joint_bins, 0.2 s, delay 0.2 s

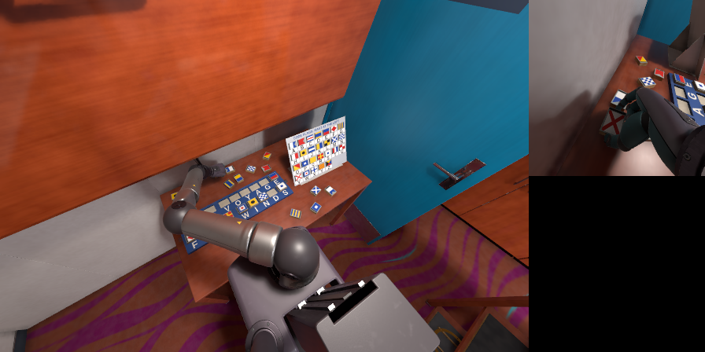R joints -42 98 -62 58 33 38 111, 721 47 44, 40 3 -92, 7 -100 0, 34, tips 15 12 124, 15 78 126, 7 44 64, -10 41 57, -21 41 52. Torso joints 765. Base. Camera 8 120 901, 52 -29 -81, -48 -88 0

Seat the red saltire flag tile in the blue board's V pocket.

117 119 135 156 130 106 120 52 128 129 128 127 128 129 128 128 128 129 129 128 128 128 128 128 128 128 128
